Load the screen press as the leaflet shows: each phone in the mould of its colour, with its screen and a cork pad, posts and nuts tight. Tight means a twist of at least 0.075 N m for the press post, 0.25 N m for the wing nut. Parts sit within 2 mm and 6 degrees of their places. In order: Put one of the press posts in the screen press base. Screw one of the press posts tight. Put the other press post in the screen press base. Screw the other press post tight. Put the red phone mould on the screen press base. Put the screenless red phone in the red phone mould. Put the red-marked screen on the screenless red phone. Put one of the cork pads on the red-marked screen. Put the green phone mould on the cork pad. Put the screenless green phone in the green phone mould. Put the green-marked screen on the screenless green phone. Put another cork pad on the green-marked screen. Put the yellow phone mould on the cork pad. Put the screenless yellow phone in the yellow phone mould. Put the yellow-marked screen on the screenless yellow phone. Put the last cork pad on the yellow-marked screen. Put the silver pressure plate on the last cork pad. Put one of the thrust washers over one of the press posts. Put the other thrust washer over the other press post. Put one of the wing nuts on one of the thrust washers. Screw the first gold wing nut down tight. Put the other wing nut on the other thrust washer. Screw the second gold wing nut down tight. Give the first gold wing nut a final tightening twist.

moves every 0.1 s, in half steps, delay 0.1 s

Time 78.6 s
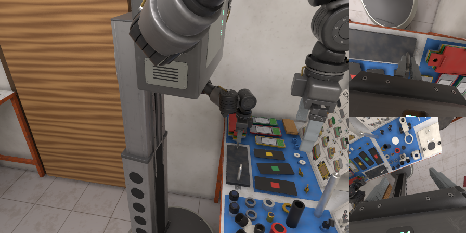C532 R570578352500600500466500406110e538479308 L580681481500600500528500596011e525621525

L500506500
hold
L500502500500500500500
hold
hold
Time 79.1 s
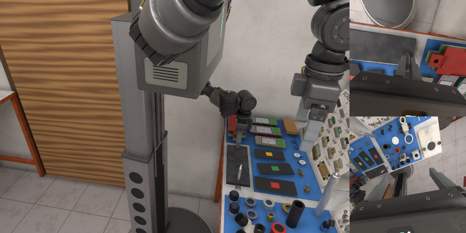C532 R570578352500600500466500406110e538479308 L580682481500600500528500596011e524622524

L499502498500546500500
L499502498500590500500
L499502498500616500500
L499502498500620500500
L499502498500620500500
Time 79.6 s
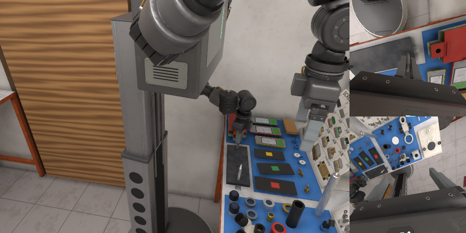C532 R570578352500600500466500406110e538479308 L580682481500600500577500564011e520621521

L500502500500618500500
R500500500 L500502500500618500500
L500502500500620500500
L500502500500620500500
L500502500500618500500
